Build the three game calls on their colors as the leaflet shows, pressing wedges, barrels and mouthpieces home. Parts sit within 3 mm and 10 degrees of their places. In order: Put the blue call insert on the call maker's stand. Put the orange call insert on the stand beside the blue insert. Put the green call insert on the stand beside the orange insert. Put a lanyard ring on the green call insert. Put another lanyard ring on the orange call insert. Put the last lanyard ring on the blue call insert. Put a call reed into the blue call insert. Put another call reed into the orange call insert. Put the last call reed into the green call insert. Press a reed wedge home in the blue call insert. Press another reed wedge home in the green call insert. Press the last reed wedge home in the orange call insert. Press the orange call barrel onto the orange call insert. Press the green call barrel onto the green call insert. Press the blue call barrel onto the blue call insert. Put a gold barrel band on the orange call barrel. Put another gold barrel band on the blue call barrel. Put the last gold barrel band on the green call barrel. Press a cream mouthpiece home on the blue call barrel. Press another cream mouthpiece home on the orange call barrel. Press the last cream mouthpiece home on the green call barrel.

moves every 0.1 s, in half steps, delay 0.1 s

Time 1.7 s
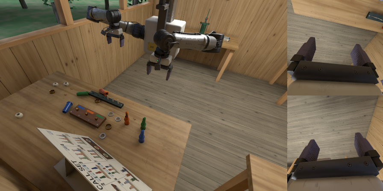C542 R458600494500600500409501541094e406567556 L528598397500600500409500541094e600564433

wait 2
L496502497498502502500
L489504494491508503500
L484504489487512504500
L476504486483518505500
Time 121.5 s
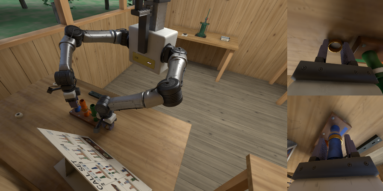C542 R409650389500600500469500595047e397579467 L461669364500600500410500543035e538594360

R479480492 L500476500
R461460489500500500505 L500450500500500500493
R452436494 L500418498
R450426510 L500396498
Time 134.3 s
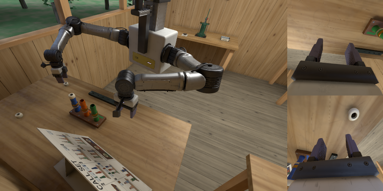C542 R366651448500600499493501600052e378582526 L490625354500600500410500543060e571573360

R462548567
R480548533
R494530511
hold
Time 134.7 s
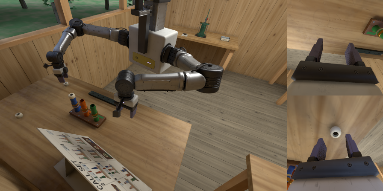C542 R361659458500600500493500600052e378586533 L490625354500600500410500543060e571573360

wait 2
R500500498
hold
R500500498
R500500498
hold
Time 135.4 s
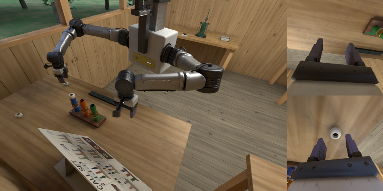C542 R361660458500600500493500600052e377587533 L490625354500600500410500543060e571573360

hold
R500526500
R500552500e496528487
R502556500e496530487
R502542500500500500477
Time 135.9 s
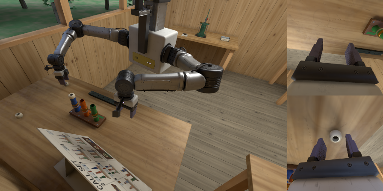C542 R361667458500600500493500600052e377591531 L490625354500600500410500543060e571573360

R500522500
hold
hold
hold
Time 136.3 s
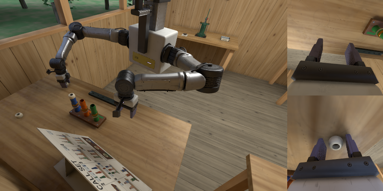C542 R361671458500600500493500600050e377592531 L490625354500600500410500543060e571573360

hold
hold
hold
R500496500500500500493
R498472500500500500504
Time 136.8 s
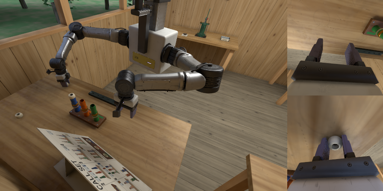C542 R361671458500600500493500600035e377592531 L490625354500600500410500543060e571573360

R500442498500500502500
R511412484501500506500
R528402466501500508500
R553420438499498508500e502458462
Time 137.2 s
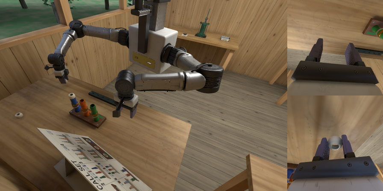C542 R362660456498600500493500600035e377588533 L490625354500600500410500543060e571573360

R573444415501498508500
R581458404501500508500
R584460403499500508500
R584460403499500508500e519462400
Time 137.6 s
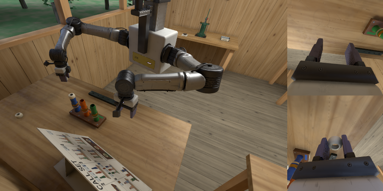C542 R376646440491600500492499600035e378580519 L490625354500600500410500543060e571573360

R584460403499500508500
R582460402498500510500
R583462405499498508500
R583460405499498508500
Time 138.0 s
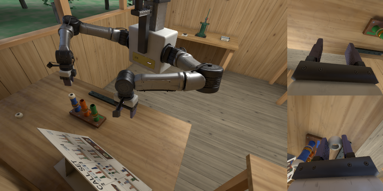C542 R396636416484599499492500600035e386571492 L490625354500600500410500543060e571573360

R581460404499500508500e558470396
R581460404498500510500
R581462404498500510500
R581480408499500508500
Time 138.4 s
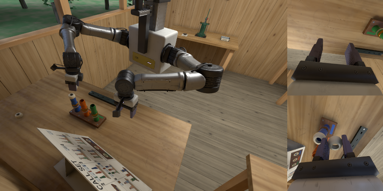C542 R412628398479598499492500600035e395567475 L490625354500600500410500543060e571573360

R573502417499500508500
R548528447499498506500
R518544479499498504500
R500534498
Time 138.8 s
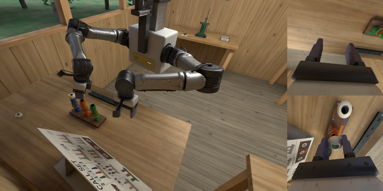C542 R427628381473596498492499600035e410568457 L490625354500600500410500543060e571573360

hold
R498502500
R498500500
R500502500
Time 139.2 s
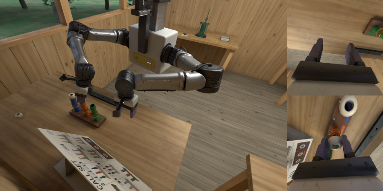C542 R427632381473596498491500600035e410570456 L490625354500600500410500543060e571573360

R500506498
R498512498502500500500
hold
R498502500
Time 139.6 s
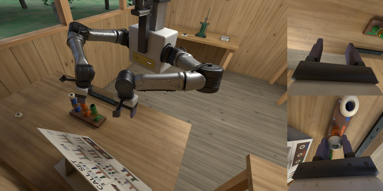C542 R427634381473596499491499600035e410571456 L490625354500600500410500543060e571573360

R494500499
R490502498501500496500
R494502499501500482500
R500506500501500468500
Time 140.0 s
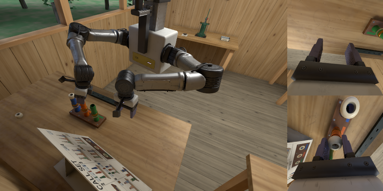C542 R426634381474596499491499600035e410572456 L490625354500600500410500543060e571573360

R502508502502500464500
R504508503504500466510
R502508500501500480507
hold
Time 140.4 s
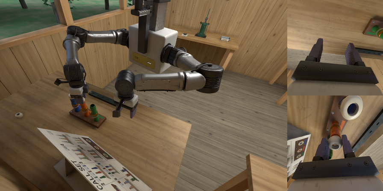C542 R426634381497600501491499600035e405577458 L490625354500600500410500543060e571573360

hold
hold
R502502500500500500500
R500506500
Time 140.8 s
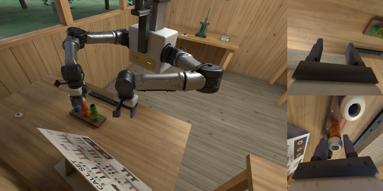C542 R426635381500600501491499600042e405579458 L490625354500600500410500543060e571573360

R500536500
R500568500e499530494
R502568502e499528496
R502548502500500500488
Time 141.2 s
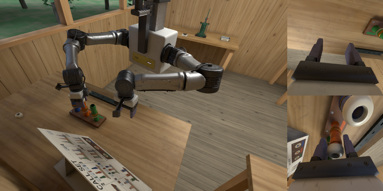C542 R426643381500600501491499600042e404582458 L490625354500600500410500543060e571573360

R500538502
R503548505
R505552507
R503548507
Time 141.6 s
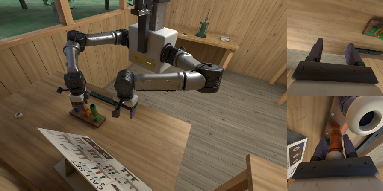C542 R426646380500600501491499600042e404583457 L490624354500600500410500544060e571573360

R503528505
R501508504
R502502502500500498493
R500502500498500500504
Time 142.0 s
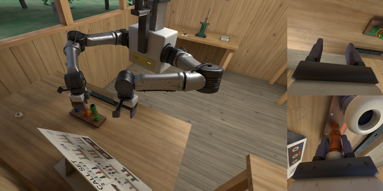C542 R426646381500600501491499600035e404584457 L490625354500600500410500543060e571573360

hold
R500502500500500500500
hold
hold
hold
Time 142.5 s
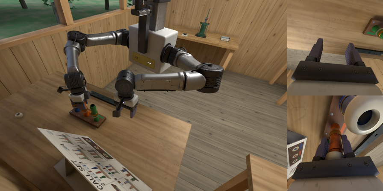C542 R426646381500600501492499600035e404584458 L490625354500600500410500543060e571573360

R500500500500500500510
hold
hold
hold
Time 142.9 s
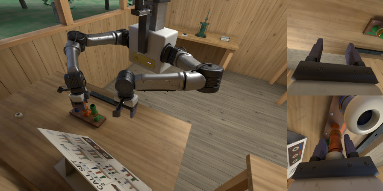C542 R426646381500600501492499600045e404584458 L490625354500600500410500543060e571573360

R500496500
R500478500
R500456500
R500448500
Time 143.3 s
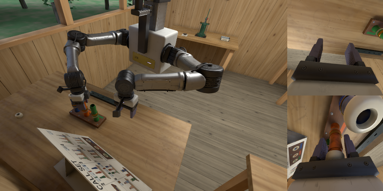C542 R426644381500600501492499600045e404583458 L490625354500600500410500543060e571573360

R500452500500500498484
R500472500
hold
hold
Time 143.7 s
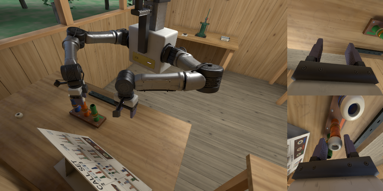C542 R426634381501600501492499600040e405578459 L490625354500600500410500543060e571573360

R500500500
hold
R500500500500500502493
R500492500498500510504
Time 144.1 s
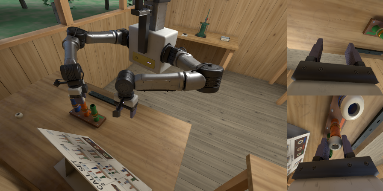C542 R426634381501600501492499600035e405578459 L490625354500600500410500543060e571573360

R502486500499500520500
R504490499498500534500
R504496499497500542500
R504498501497498530500
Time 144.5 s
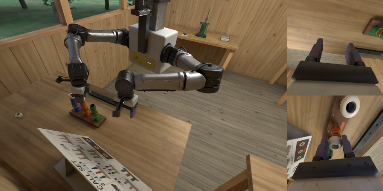C542 R426632381482598500492499600035e407574457 L490625354500600500410500543060e571573360

hold
R498500500500500502500
hold
hold
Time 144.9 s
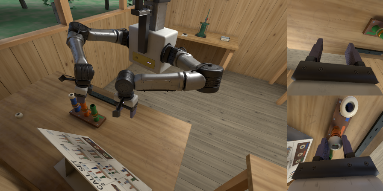C542 R426632381473596499491499600035e410571456 L490625354500600500410500543060e571573360

hold
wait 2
R500500502
hold
hold
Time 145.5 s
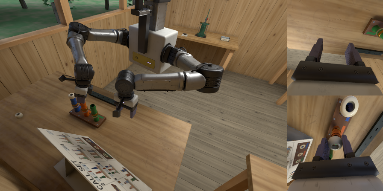C542 R427632381473596499491499600035e410571456 L490625354500600500410500543060e571573360

R502500500
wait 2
R500506500e502496502
R500512500498500498500
hold
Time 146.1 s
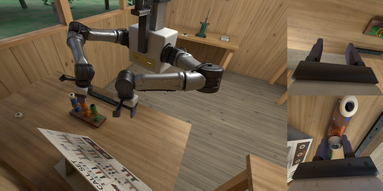C542 R427633381473596498491499600035e410571456 L490625354500600500410500543060e571573360

R498504502
R494500501
R492502501500500498500
R494502499503500482500
